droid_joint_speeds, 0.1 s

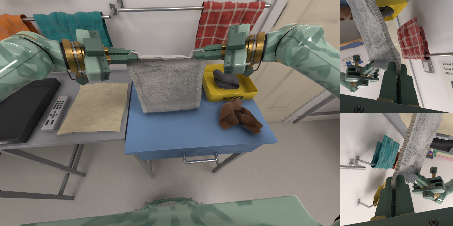R joints 65 60 -47 120 112 -43 140, 522 -124 1071, 41 86 -29, -84 24 -48, 3. L joints 72 53 -56 120 98 -40 153, 527 73 1071, 42 -86 -29, 84 24 49, 3. Torso joints 259. Base. Head -5 55. Camera 172 -6 1282, 57 -5 -82, -9 -100 0

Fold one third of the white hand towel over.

[-0.29, 0.18, -0.01, 0.27, -0.20, 0.28, -0.07, 1.00, -0.26, 0.16, -0.02, 0.28, -0.33, 0.21, 0.08, 1.00, 0.000, 0.000, 0.000, 0.00, 0.00, 0.00]
